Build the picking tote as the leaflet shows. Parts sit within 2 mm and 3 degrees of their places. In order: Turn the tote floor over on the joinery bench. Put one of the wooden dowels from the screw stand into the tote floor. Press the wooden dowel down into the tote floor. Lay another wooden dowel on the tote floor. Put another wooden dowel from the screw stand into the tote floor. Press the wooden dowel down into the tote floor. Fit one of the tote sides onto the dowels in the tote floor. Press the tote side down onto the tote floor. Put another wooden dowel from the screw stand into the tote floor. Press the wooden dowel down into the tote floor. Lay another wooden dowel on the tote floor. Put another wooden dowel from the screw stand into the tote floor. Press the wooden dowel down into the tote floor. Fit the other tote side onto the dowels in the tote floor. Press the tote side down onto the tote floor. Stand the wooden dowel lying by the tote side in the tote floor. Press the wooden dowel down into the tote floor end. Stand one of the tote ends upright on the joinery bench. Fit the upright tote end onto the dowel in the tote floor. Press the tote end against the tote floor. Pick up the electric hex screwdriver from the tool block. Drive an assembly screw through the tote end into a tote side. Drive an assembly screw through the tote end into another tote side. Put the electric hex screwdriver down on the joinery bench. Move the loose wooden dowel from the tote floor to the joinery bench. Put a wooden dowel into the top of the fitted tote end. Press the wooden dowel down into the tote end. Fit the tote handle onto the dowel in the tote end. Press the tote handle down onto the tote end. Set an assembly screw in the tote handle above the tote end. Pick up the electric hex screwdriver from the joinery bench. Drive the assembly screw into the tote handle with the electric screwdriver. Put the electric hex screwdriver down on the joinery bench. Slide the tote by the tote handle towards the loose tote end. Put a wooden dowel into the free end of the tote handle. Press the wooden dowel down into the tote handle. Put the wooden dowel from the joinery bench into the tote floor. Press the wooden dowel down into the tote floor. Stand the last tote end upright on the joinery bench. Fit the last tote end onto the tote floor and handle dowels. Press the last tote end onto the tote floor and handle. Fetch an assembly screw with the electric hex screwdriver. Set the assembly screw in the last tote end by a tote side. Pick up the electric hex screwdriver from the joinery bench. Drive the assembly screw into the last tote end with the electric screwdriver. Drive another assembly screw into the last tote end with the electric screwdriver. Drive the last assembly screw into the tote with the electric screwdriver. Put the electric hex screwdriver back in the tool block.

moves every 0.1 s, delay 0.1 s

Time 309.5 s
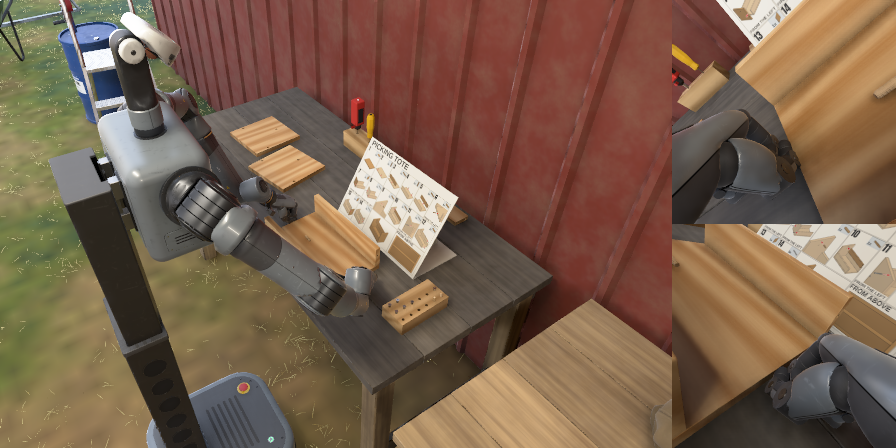C541 R512821536478597513549499587000t537564602i525543564m506540564r487537560e492718445 L454818616498600505420501439000t537434599i525454563m506460565r487463559e382700611

R489500512 L507505485
R488500513 L508505484t504501503i500501500
Ri500499500 L508505483t504502504i500501500
R487500514t503510493i500499500 L509505482i500501500
R487500515i500499500 L509506481t505503504i500501500
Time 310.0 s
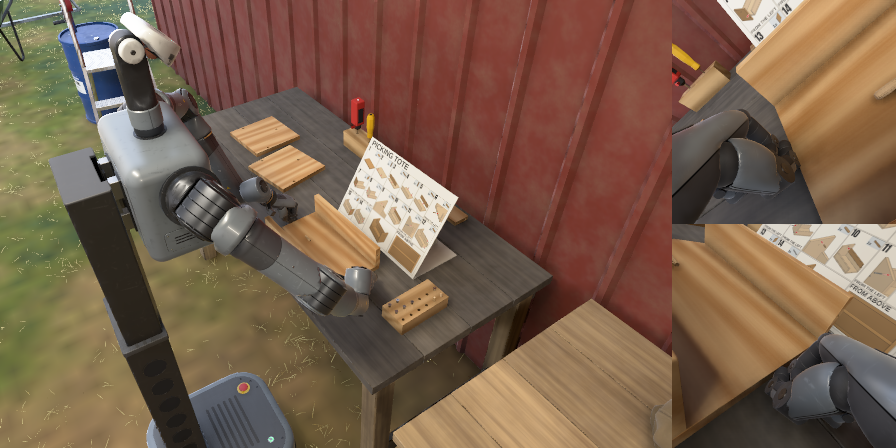C541 R512821536479597513549499587000t537564602i525543564m506540564r487537560e492718445 L454818616498600505421501439000t536434600i525454563m506460565r487463559e382700611

Rt504510492i500500501 Li500500501
Ri500500501 L509506482i500499500
R486500515i500499500 Lt506504504i500500499
Ri500499500 Li500501500
Lt506505505
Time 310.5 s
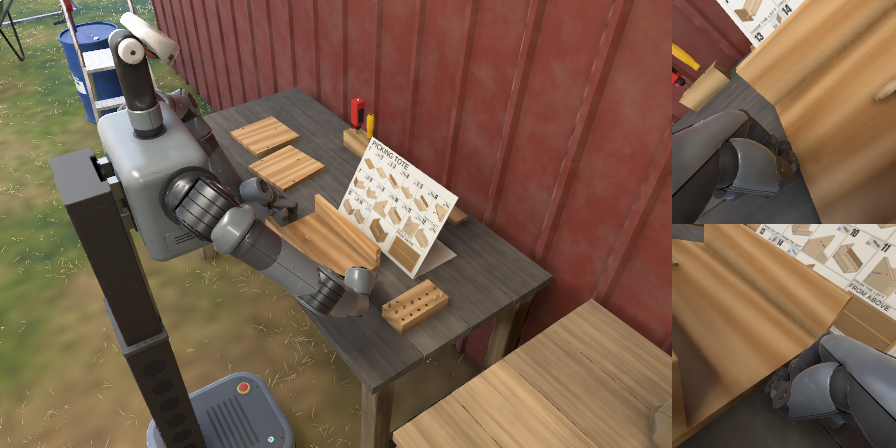C541 R513821536479597513549499587000t536564602i525544564m506540564r487537560e492718445 L454818616498600505421501439000t536434600i525452563m506460565r487463559e383700611

Rt504510491 Li500501500
Ri500499500 Lt507506505
Rt504511491i500500499
R486499514i500500499 L507506483t507506506
R489499510 L504506487
R493499505i500499501 L501506492t507506506
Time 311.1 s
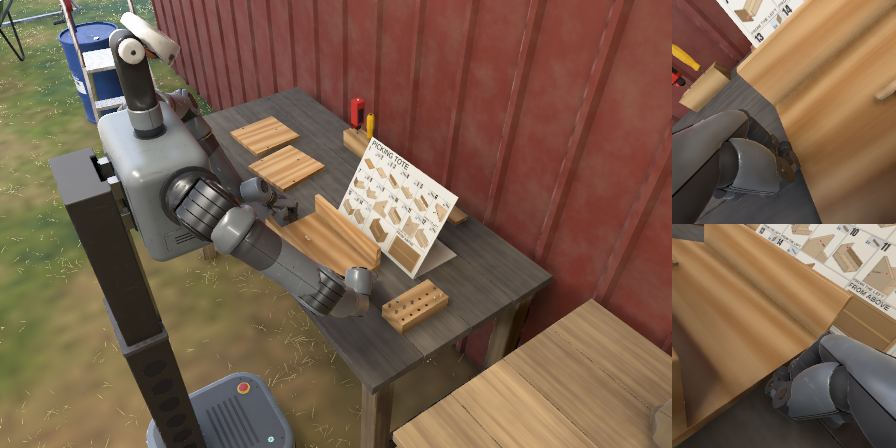C541 R513822535479597513549499587000t537564602i525544563m506540564r487537560e492718444 L454818616498600505421501439000t537434601i525453563m506460565r487463559e382700611

R498498500 L497505497t507507506e503499500
R502496495 L492503503e501497501
R509491489 L487499511e495493503
R513488483t499507494 L484494517t501506505i500502500
R509490488t497501498 L488495513t499505504
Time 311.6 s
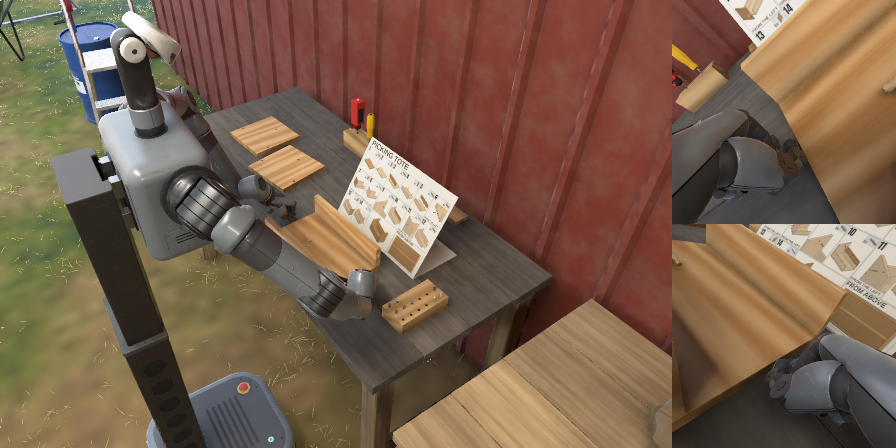C541 R514820532477597513548500588000t541571597i525544564m506540564r487537560e493717441 L452817619498600503419500441000t543437603i525453563m506460565r487463559e381698612

R502497495t496493505 L497497505t495498497i500502500
Rt496496503i500500499 Lt495496496i500502501
Rt497495503 Lt496496496i500502501
R501500500t499496502 Li500501500
Lt499498498i500501500
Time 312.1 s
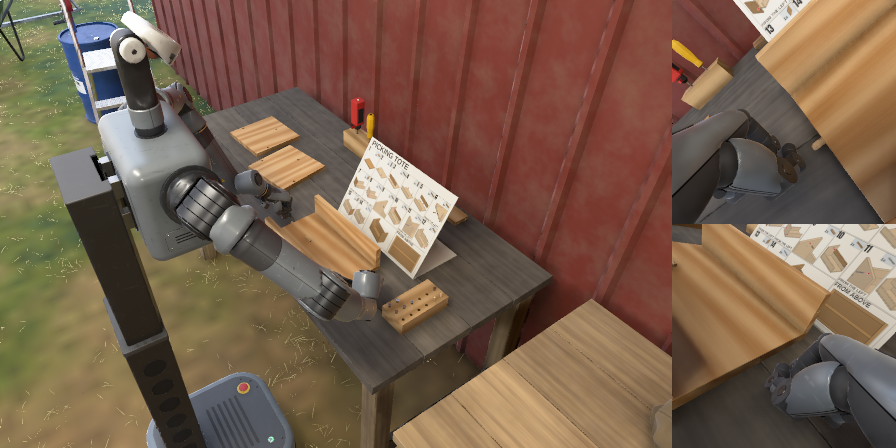C541 R517818529478597512547500588000t538566600i525544564m506540564r487537560e494715438 L449816622497600504419500441000t538438603i525457564m506460565r487463559e379696612

Rt499498501 Li500501500
Lt499498499
Rt499500500
R501500500
Rt500501500
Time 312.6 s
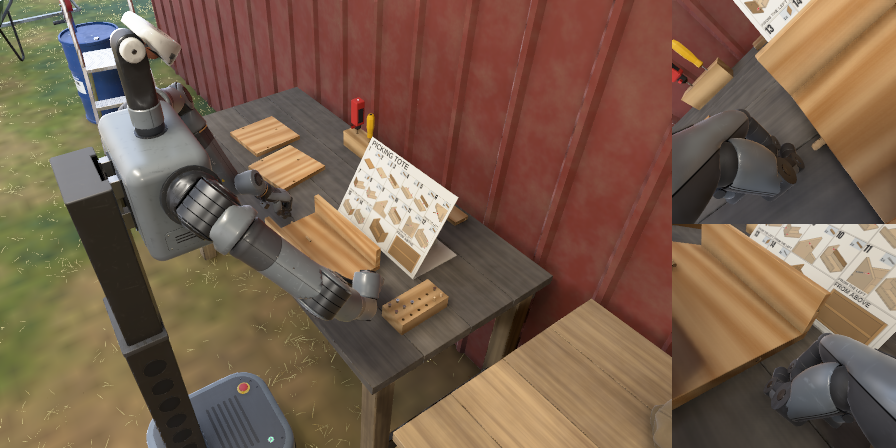C541 R517818529478597512547500588000t537562602i525544563m506540564r487537560e494715438 L449816622497600504419500441000t538437603i525457564m506460565r487463559e379696612

R500499500
R498501502 L501503498
R496505506i500499500 L504508495
R494507509500499500500t500502500 L506510493
R494507510 L507508493
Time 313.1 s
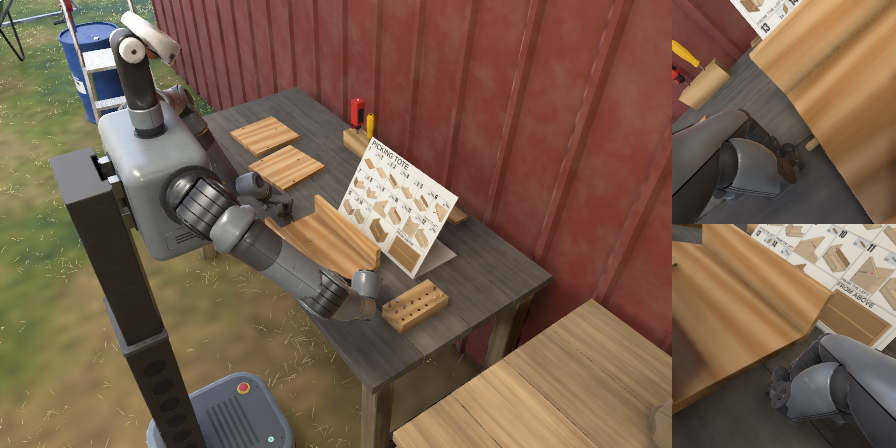C541 R516819530478597512547500588000t537563602i525544563m506540564r487537560e494715440 L450818621497600504419500441000t538437603i525457564m506460565r487463559e380698612

R495506509i500499500 L505505495
R495503507 L503502495
R496501506 L502500495
R497500505i500499500 L503500494t499497498
R498500504 L504500494
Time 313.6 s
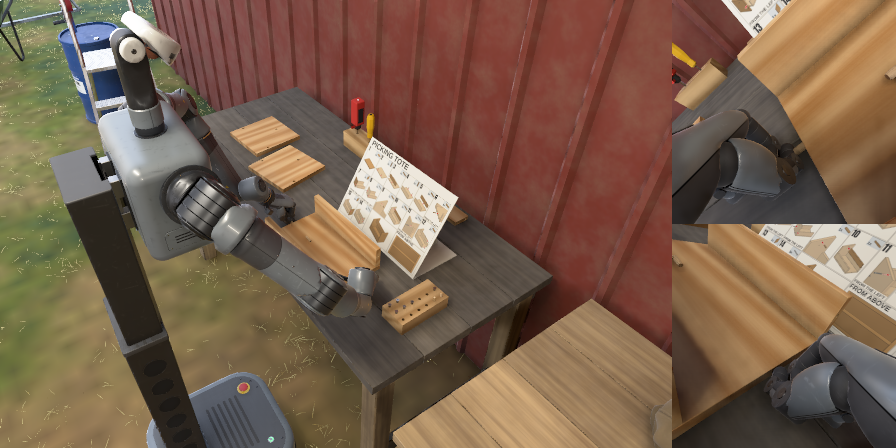C541 R513821535478597512547500588000t538563603i525543564m506540564r487537560e492718444 L452820619497600504419500441000t537437603i525457564m506460565r487463559e381700611

R497500504t499502498
R496500504 Lt500496497
hold
Rt500503498
Lt501496497
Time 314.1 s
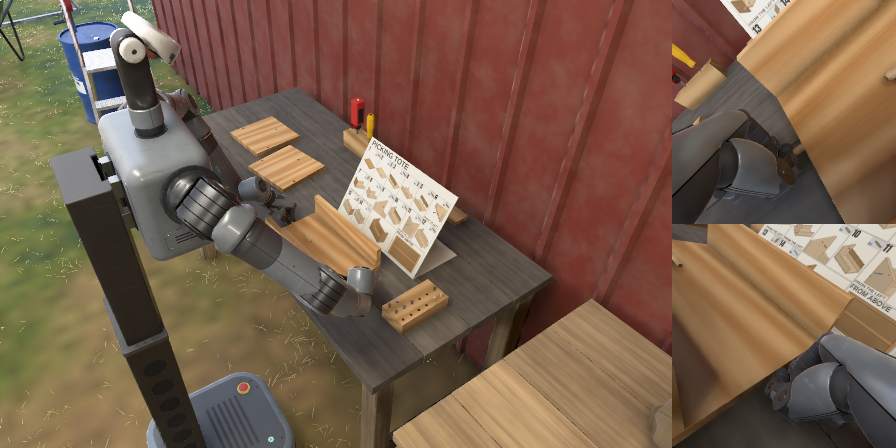C541 R513821535478597512547500588000t536563603i525543564m506540564r487537560e492718444 L452820619497600504419500441000t536437603i525457564m506460565r487463559e382700611

Rt501504497 Lt501495497
hold
Rt501505497 Lt501495496
Rt501505497
Lt500495496
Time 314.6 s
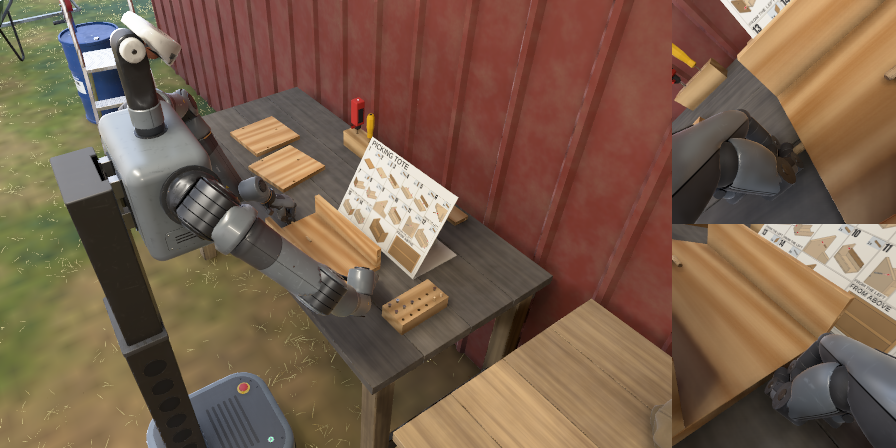C541 R513821535478597512547500588000t536563602i525543564m506540564r487537560e492718444 L452820619497600504419500441000t537436602i525457564m506460565r487463559e382700611

R497499503 L502500496
R498499501t501505496 L500500498
R499499499 L499500500t500495496
L499501500
R498499502 L501502498
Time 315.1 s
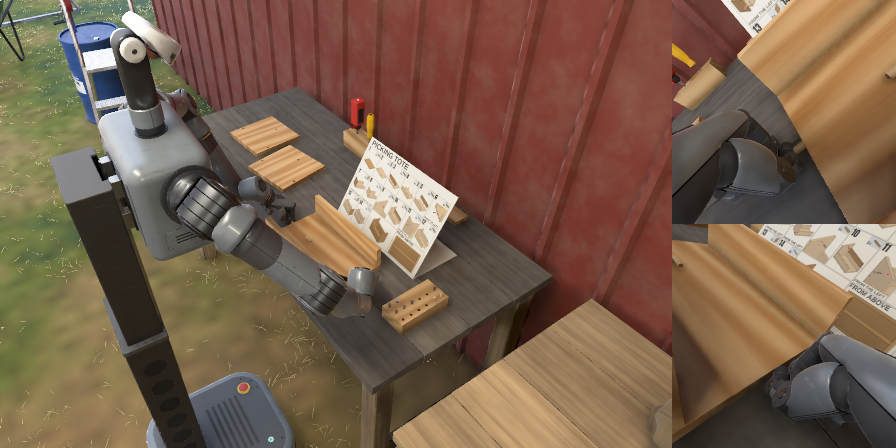C541 R513821535478597512547500588000t538564602i525543564m506540564r487537560e492718444 L452820619497600504419500441000t538436602i525457564m506460565r487463559e381700610

R497500505 L503501495
R495500507 L505500492
R493499509 L506501490
R492499510i500500501 L507501488e508501500
R491500511500499501500 L508500487i500501500
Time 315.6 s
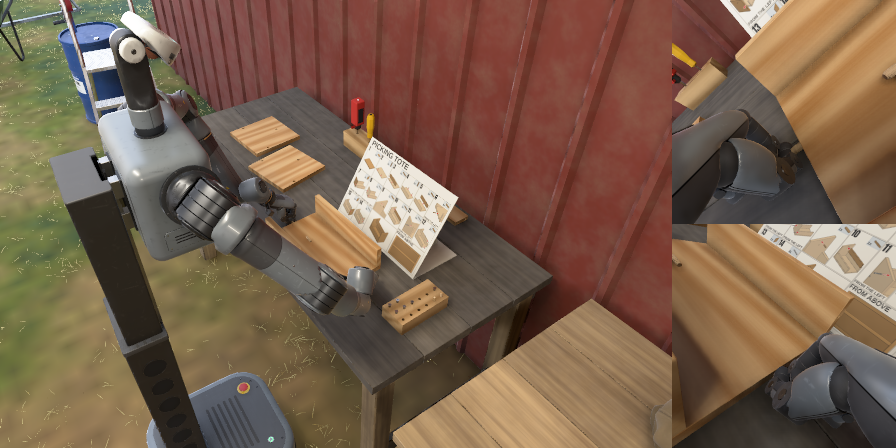C541 R513821535478597512548499588000t536563602i525543564m506540564r487537560e493718445 L452821618497600505420500440000t536436602i525457564m506460565r487463559e382701610

R490500511 L509500487i500501500
R488500512t502506496 L509501485i500500501
L510501485t502496496i500500501
R487500512t503506496 Lt503496496i500499500
L509500485
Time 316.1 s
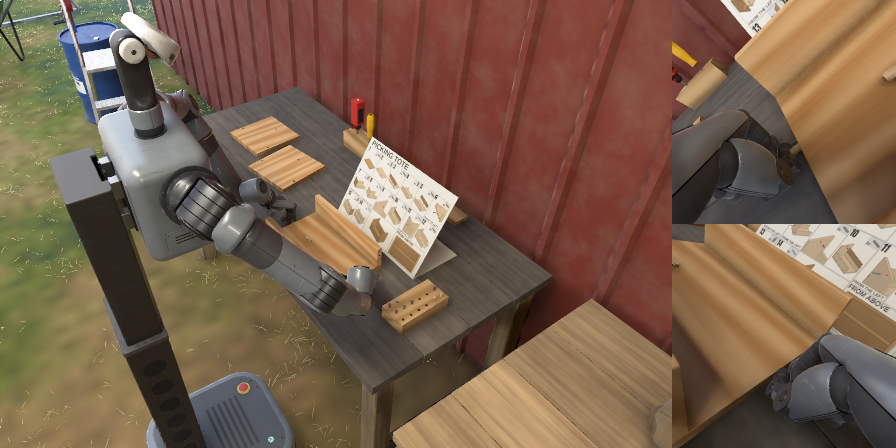C541 R514821536478597512548500588000t535563602i525543564m506540564r487537560e493718445 L453821618497600505420500440000t535436601i525456564m506460565r487463559e383701610

Ri500501500
Rt504507496 Lt504496497i500500499
hold
Rt504507495
Rt505507495 Lt505497498
